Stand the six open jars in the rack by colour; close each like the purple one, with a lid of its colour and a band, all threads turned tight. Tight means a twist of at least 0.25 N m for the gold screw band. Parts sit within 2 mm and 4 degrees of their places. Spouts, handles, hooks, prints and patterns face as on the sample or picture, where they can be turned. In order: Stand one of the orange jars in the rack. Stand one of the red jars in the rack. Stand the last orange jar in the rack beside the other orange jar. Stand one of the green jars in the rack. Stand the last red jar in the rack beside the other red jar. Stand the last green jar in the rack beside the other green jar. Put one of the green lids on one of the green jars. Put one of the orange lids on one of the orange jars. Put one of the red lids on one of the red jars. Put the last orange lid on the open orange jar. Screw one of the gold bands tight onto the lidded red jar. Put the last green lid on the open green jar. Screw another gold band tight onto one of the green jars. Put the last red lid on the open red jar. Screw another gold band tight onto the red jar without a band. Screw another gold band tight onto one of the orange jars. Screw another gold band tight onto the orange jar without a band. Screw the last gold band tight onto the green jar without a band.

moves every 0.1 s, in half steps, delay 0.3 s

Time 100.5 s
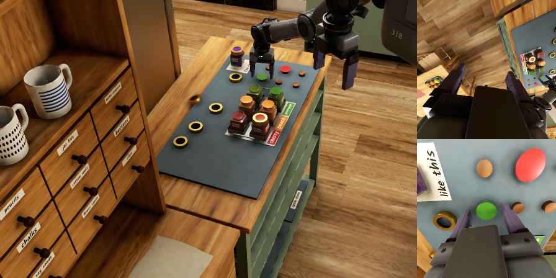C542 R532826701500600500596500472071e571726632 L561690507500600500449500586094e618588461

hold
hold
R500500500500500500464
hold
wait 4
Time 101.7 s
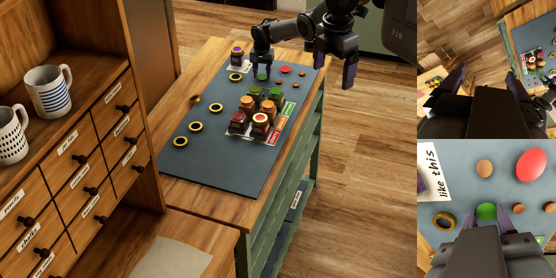C542 R532826701500600500596500472045e571726632 L561690507500600500449500586094e618588461

R493446473500486500500e535542452
R483440437500482500500e538552428
R476444405500478500500
R472452391498478499500
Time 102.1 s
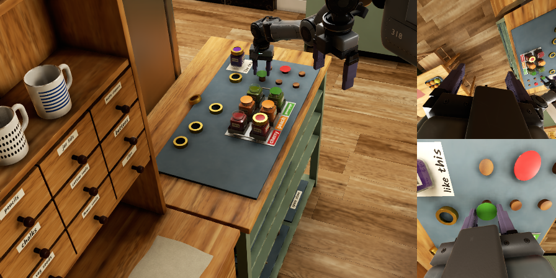C542 R531818698500600501597500478045e575732626 L561690507500600500449500586094e618588461

R470454391498478499500
R469454395500478500500
R476474412500480500500
R486504442498484499500
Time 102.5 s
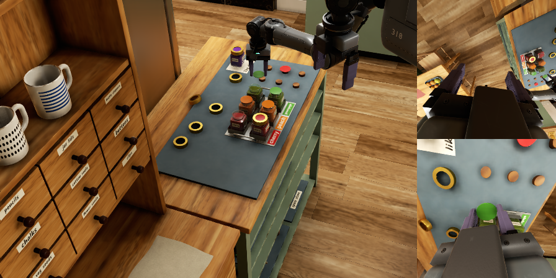C542 R525807676500600501600501494045e581742606 L561690507500600500449500586094e618588461

R492516471498490499500
R495510490
R499504498
hold
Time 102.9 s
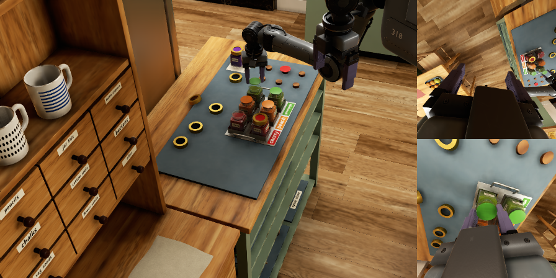C542 R521805663500600501600500506045e584744598 L561690507500600500449500586094e618588461

hold
R500510500
R500518500
R502518501
R500516500
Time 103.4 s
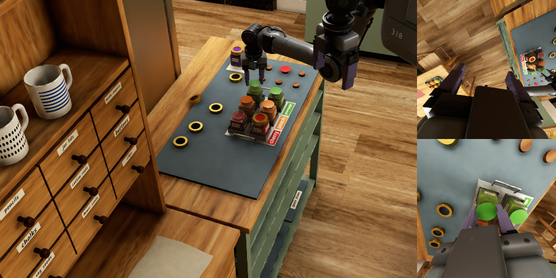C542 R521806662500600501600500506045e584744598 L561690507500600500449500586094e618588461

hold
R500502500
hold
hold
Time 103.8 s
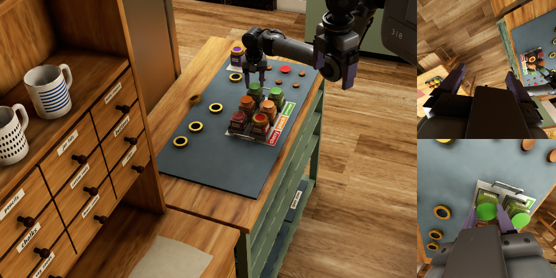C542 R521810662500600501600500506045e584744599 L561690507500600500449500586094e618588461

R500500500500500500525
hold
hold
hold
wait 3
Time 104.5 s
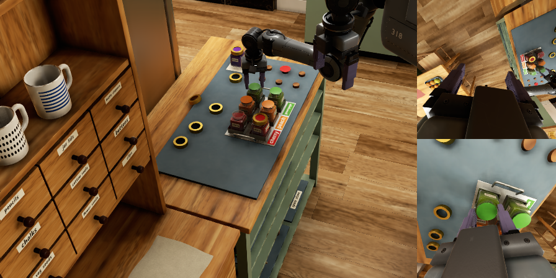C542 R521810662500600501600500506064e584744599 L561690507500600500449500586094e618588461

hold
R498490508500488500500
R491472522500470500500
R479458548500450500500
R466452578500432500500
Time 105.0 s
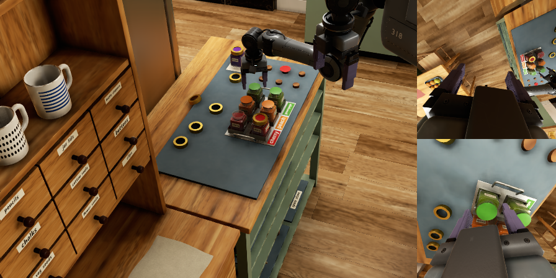C542 R521809663500600501599500510070e584744599 L561690507500600500449500586094e618588461

R459450596501422498500
R457448602501420498500
R458450600498420499500
R458450598500420500500
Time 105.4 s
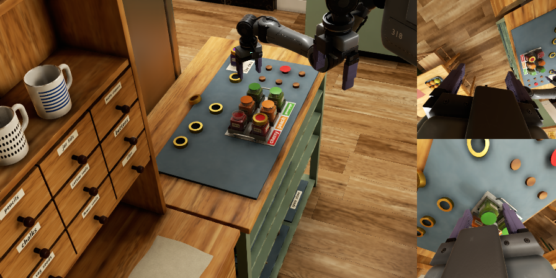C542 R514799678500600501583500555070e574738613 L561690507500600500449500586094e618588461

R464456587500430500500
R473468563500448500500
R485482535500468500500
R496494513
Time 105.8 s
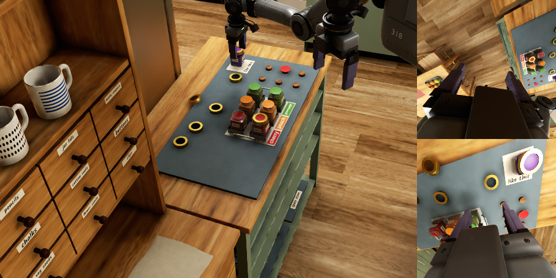C542 R505788700500600500538500592070e563719637 L561690507500600500449500586094e618588461

R499500502
hold
hold
R500504500 L500504500
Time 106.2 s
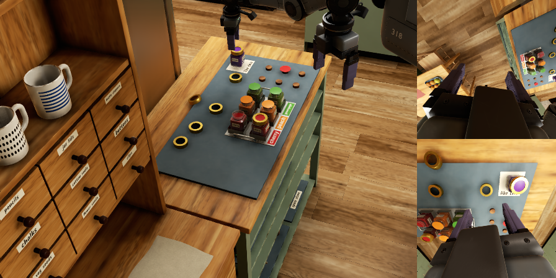C542 R503786705500600500524500597070e561711642 L561690507500600500449500586094e618588461

R500514500e501508504 L500512500e502512501
R500526500e501524504 L500526500e502528501
R502538501e501538502 L500538500e500538500
R500546500e499538502 L500546500e496542499
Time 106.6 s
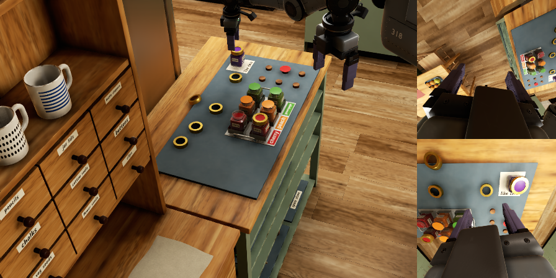C542 R503787705500600500525500597070e561712643 L561692507500600500449500586094e618589461

R500550500e499538502 L500550500e496542501
R500544500e500540500 L500544500e498542499
R500542500e500540500 L500542500e498542499
R498540499e500540500 L500540500e500540500
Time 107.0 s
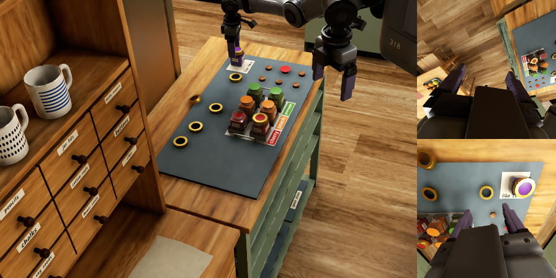C542 R503797704500600500525500597070e560720643 L561702507500600500449500586094e617598461

R500538500e500540500 L500540500e502540501
R500538500e500542500 L500538500e502540501
R499540502e500542500 L500540500e500540500
R500540500e500540500 L500540500e500540500
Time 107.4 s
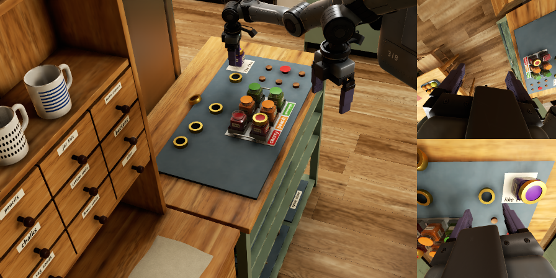C542 R503806704500600500525500597070e560729643 L561711507500600500449500586094e617608461

R500538500e500540500 L500538500e500540500
R500538500e500540500 L500538500e500540500
R500536500e500542500 L500536500e504538501
R500526500e502542499 L500526500e508534500
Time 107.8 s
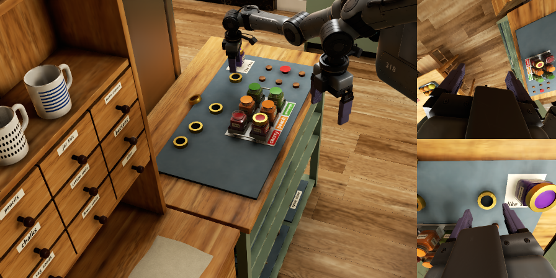C542 R503815705500600500525500597070e560738643 L561720507500600500449500586094e617617461

Re501524498 L500510500
R498502499
hold
hold
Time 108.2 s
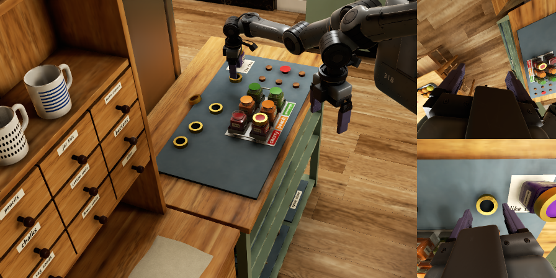C542 R503821704500600500525500597070e561746643 L561725507500600500449500586094e618623461

hold
R502520501
R501540502
R502542501
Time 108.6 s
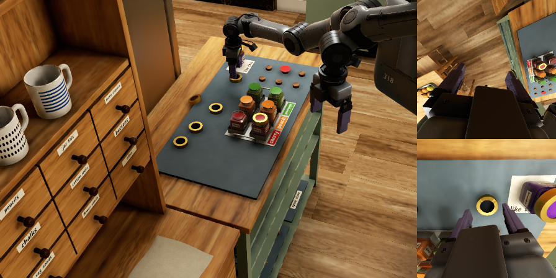C542 R503821704500600500525500597070e561746643 L561725507500600500449500586094e618623461

R502530501
R502518501
hold
hold
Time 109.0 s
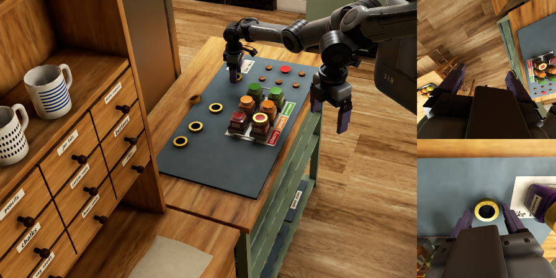C542 R503829705500600500525500597070e559744644 L561725507500600500449500586094e618623461

hold
R500500500500500500473
hold
hold
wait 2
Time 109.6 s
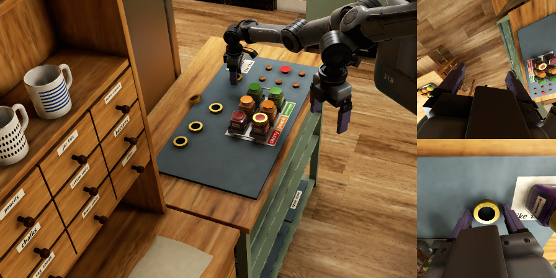C542 R504829705500600500525500597070e559743644 L561725507500600500449500586094e618623461

hold
hold
R500490500
R500480500
R500484500
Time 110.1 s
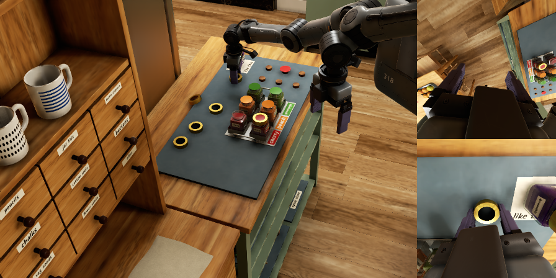C542 R503829705500600500525500597055e559743644 L561725507500600500449500586094e618623461

hold
hold
hold
hold
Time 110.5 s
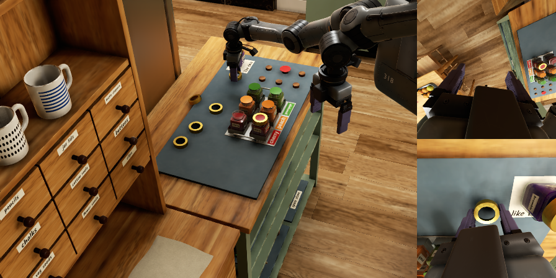C542 R503826705500600500525500597055e560744644 L561725507500600500449500586094e618623461

R500496500 L500496500
R500486500e499484502 L500486500e500486500
R500472500e499466502 L500472500e498470499
R498458501e500460500 L498458499e500460500
R500450500e502464499 L500450500e504456499
R501450498e502464499 L500450500e504456499
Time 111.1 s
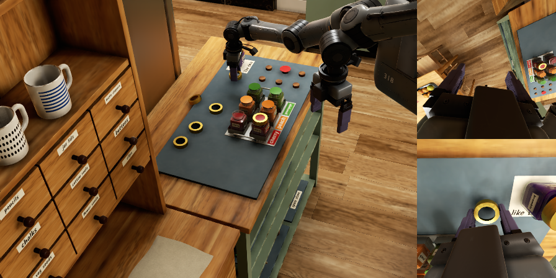C542 R504824705500600500525500597055e560741644 L561723507500600500449500586094e618620461

R500458500e502460501 L500458500e500460500
R500464500e499460502 L500464500e499462502
R500464500e500462500 L500464500e499462502
R500462500e500462500 L500462500e498462499
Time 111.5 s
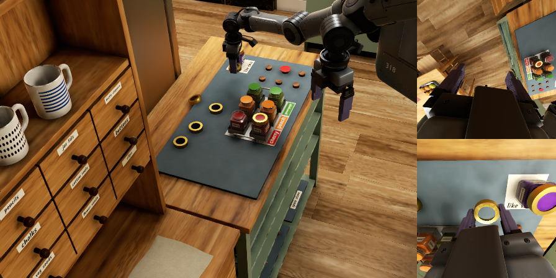C542 R503813705500600500525500597055e560732643 L561712507500600500449500586094e619610461

R500462500e500460500 L500462500e498460499
R500460500e500460500 L500462500e500460500
R501466498e500460500 L500466500e498462501
R500480500e498462501 L500478500e494470500
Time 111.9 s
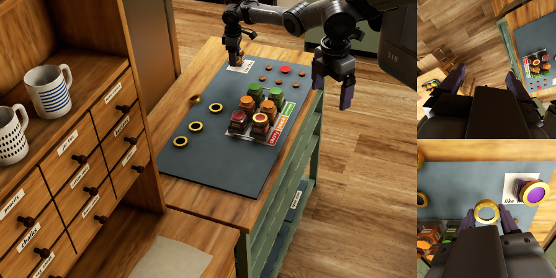C542 R503805705500600500525500597055e560724644 L561704507500600500449500586094e619602461

hold
hold
hold
hold
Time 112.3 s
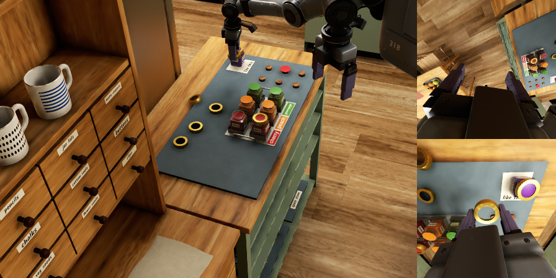C542 R503799705500600500525500597055e560716644 L561698507500600500449500586094e618595461

hold
R501472498500498500500 L500500500
R506448495500488500500
R527460487500454500500
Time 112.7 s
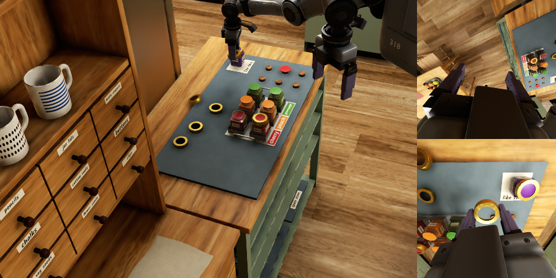C542 R503799705500600500525500597055e560717644 L561698507500600500449500586094e618596461

R547486474498420499500
R560508466498402499500
R561516464498396499500e536536484
R561522464498394499500e531546465
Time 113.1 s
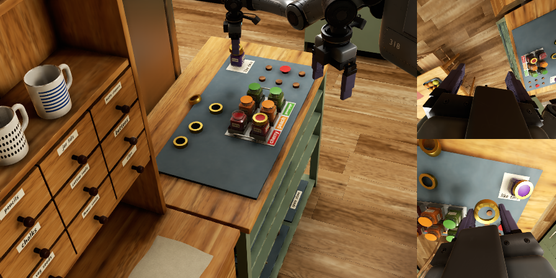C542 R509791702500600501491499600055e565722642 L561698507500600500449500586094e618596461

R559524463500394500500e524550455
R556522465500398500500e518546453
R555520468501400498500e510544447
R555520468501398498500e505544435
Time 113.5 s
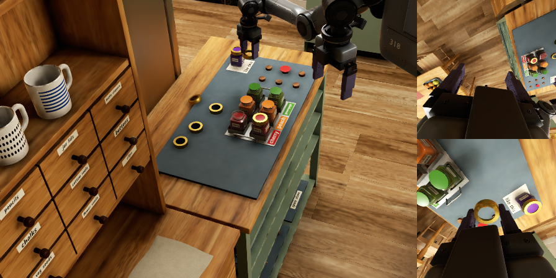C542 R522795694499600500422499563055e572732635 L561698507500600500449500586094e618596461

R558522465500398500500e504542430
R558520465500398500500e505536435
R555520468502400499500e509530442
R543516475502420499500e509522457
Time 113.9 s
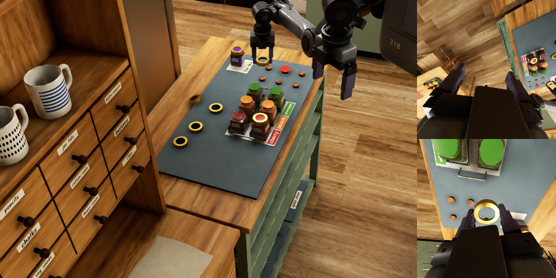C542 R535800686499600500401499490055e574742621 L561698507500600500449500586094e618596461

R530510482500444500500e507512471
R515504492498470499500e502504486
R503502497500490500500
hold
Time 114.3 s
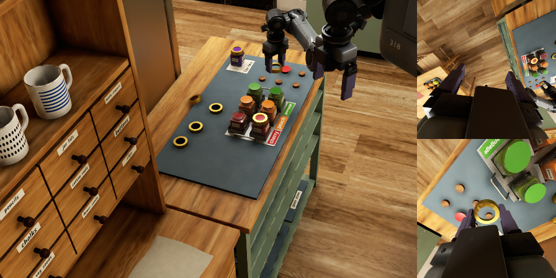C542 R545803681499600500424500435055e576747611 L561698507500600500449500586094e618596461

R500500500500500500500
B500500501
B500500510
B500500526
B500500542
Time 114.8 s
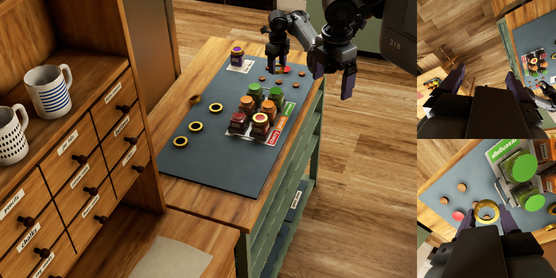C542 R545804680499600500428500431055e576747610 L561698507500600500449500586094e618596461

B500499550
B500499547
B500500533
B500500514
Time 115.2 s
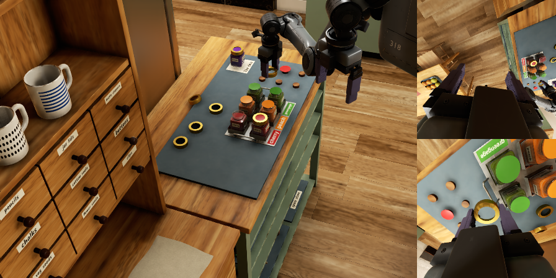C542 R532804671499600500434500425055e568747603 L564698500500600500442500581094e626596459

hold
hold
hold
hold
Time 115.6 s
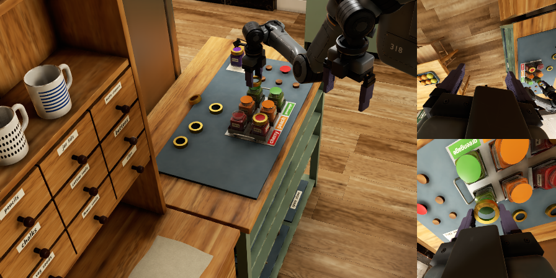C542 R521804662500600500441500419055e564747599 L567698494500600500435500576094e631596459

hold
R499510498500476500500e521504506
R497522497502452501500e538508511
R499524498502436501500e538506513
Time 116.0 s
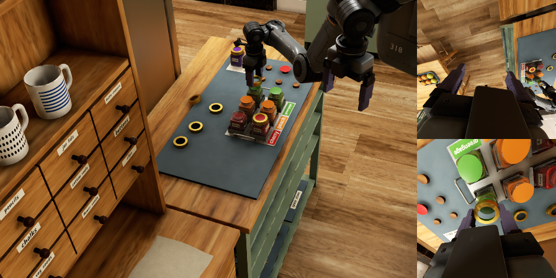C542 R521804663499600500440500420055e564747599 L567698495500600500435500576094e631596459

R498518499499430502500e526502518
R498516499499448502500
R502516501500476500500
R502510501500516500500
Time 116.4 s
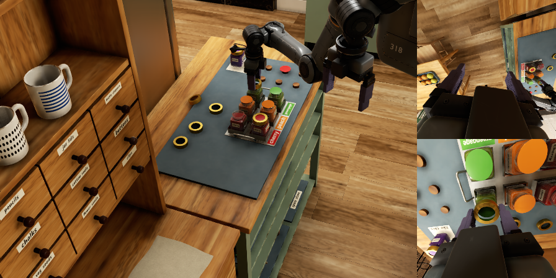C542 R521808662499600500475500403055e571748603 L567698495500600500435500576094e631596459

R498502499500554500500
R498502499500586500500
R500502500499608502500
R500502500502616501500
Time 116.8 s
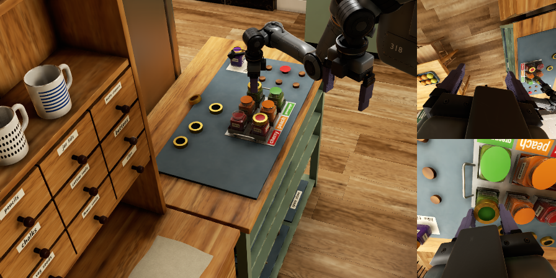C542 R521810662499600500480500402055e573748603 L567698495500600500435500576094e631596459

R500502500502616501500
R502502501500616500500
R502502501500618500500
R500502500500618500500
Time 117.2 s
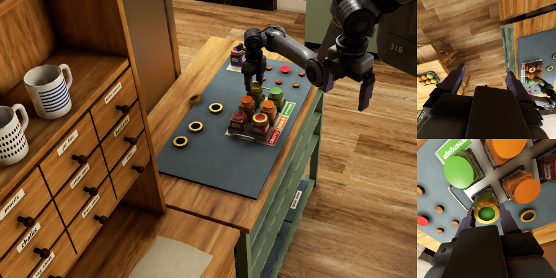C542 R521810662500600501416500446055e575750597 L567698495500600500435500576094e631596459

R500502500500616500500
R501502498500616500500
R501502498500616500500
R501502498500616500500
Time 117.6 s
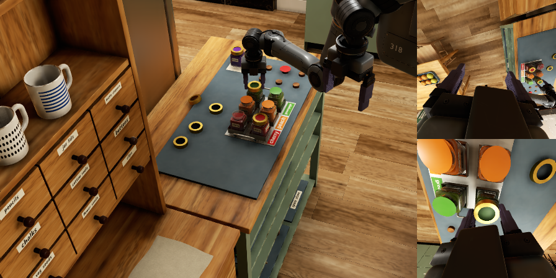C542 R521811662501600501405500531055e576751593 L567698495500600500435500576094e631596459

R501502498500616500500
R501502498500616500500
R501502498500614500500
R501502498500614500500
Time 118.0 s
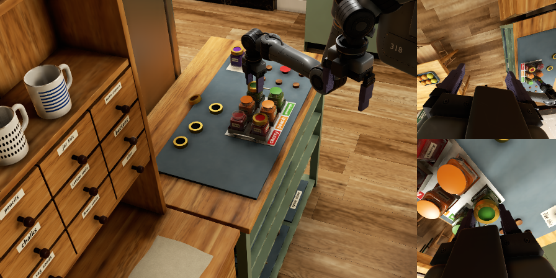C542 R521811662501600500464500593055e577752591 L567698495500600500435500576094e631596459

R498502499500614500500
R498502499500614500500
R498502499500614500500
R498502499500614500500
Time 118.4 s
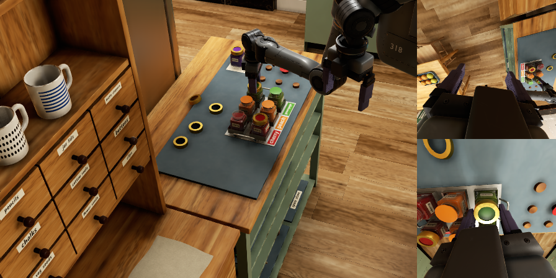C542 R521811662501600499549500587055e576751592 L567698495500600500435500576094e631596459

R498502499500614500500
R498502499500614500500e471492512
R498502499500614500500
R498502501499614502500
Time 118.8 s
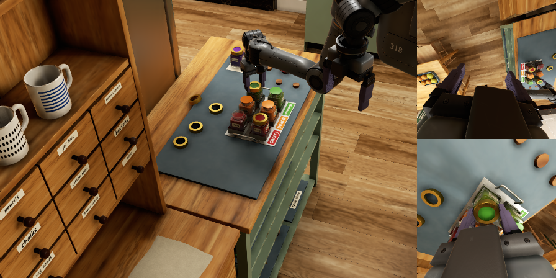C542 R521811662500600499599500517055e573751593 L567698495500600500435500576094e631596459

R499502502499614502500
R498502501500614500500e479494502
R499502502500614500500e491500495
R499502502500614500500e495500494
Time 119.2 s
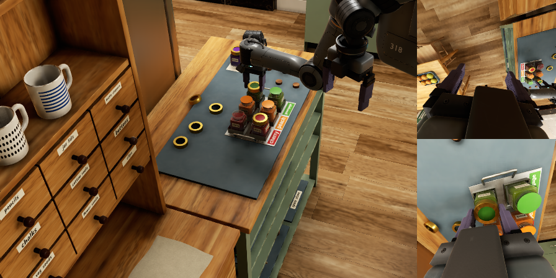C542 R521811662499600499576500435055e566748596 L567698495500600500435500576094e631596459

R499502502500614500500e497500497
R500502500500614500500e497502497
R500502500500614500500e501502498
R500502500500614500500e499500498
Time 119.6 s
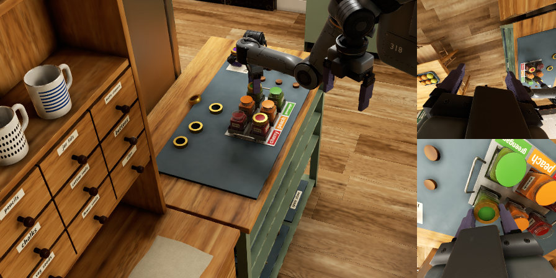C542 R521811662499600500498500400055e565748595 L567698495500600500435500576094e631596459

R500502500500614500500e500500500
R502502501500614500500e495498503
R502502501500612500500e487494502
R500502500500602500500
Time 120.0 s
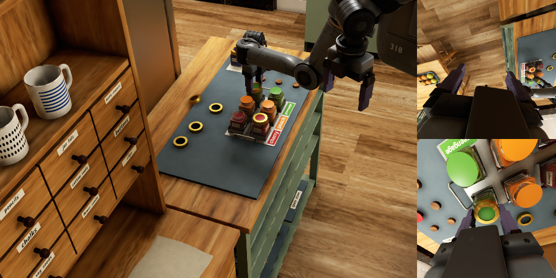C542 R521811662499600501421500438055e565748595 L567698495500600500435500576094e631596459

R500502500500588500500
R500502500500570500500e467488499
R500502500500552500500
R500502500500530500500
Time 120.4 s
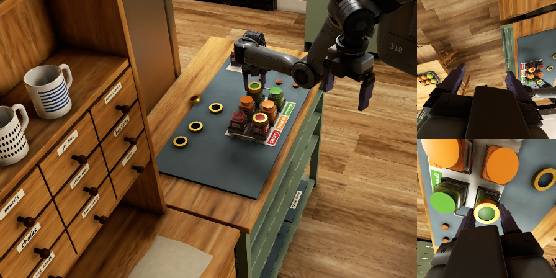C542 R521812662500600501401500515055e559746596 L567698495500600500435500576094e631596459

R500500500500512500500
hold
hold
R500500500500504500516
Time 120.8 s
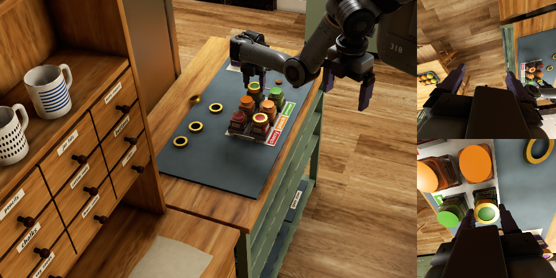C542 R521812662501600501410500543054e556745596 L567698495500600500435500576094e631596459

hold
hold
hold
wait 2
R499488502500490500500e535510515
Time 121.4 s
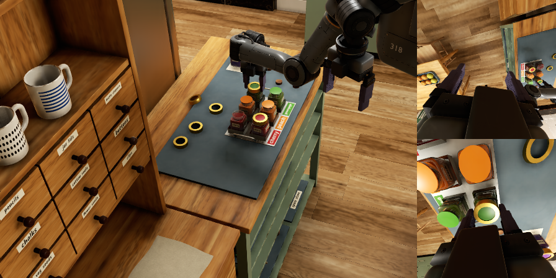C542 R521812662501600501410500544069e556745596 L567698495500600500435500576094e631596459

R499466502500470500500e579516542
R508458507500446500500e595516547
R517458520498424499500e580510532
R530472538498410499500
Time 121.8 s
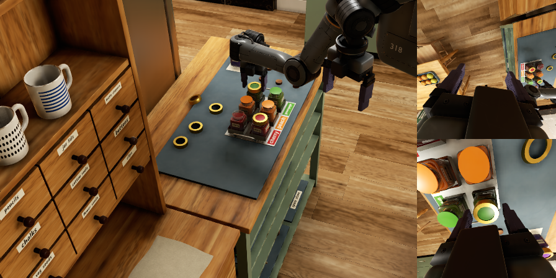C542 R521810663501600501408500539070e564747600 L566698495500600500435500576094e631595459

R546500564498406499500
R555522575498406499500
R556526577499404502500
R558526580499404502500
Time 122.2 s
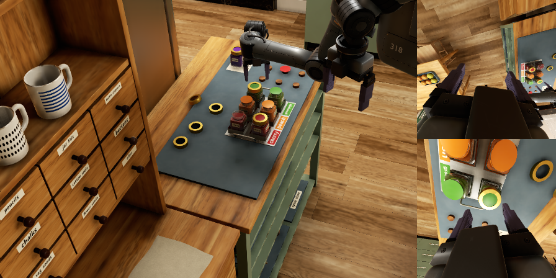C542 R526802669501600501402501480070e574748604 L567698495500600500435500576094e631596459

R558528580500406500500
R557526582502406501500
R559526582502404501500
R558526580500406500500
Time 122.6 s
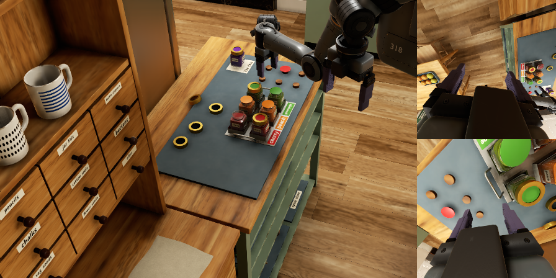C542 R539809687500600500441500420070e571746607 L567698495500600500435500576094e631596459

R556526579500408500500
R544524563502422501500
R530520540501442502500
R515516519499466502500
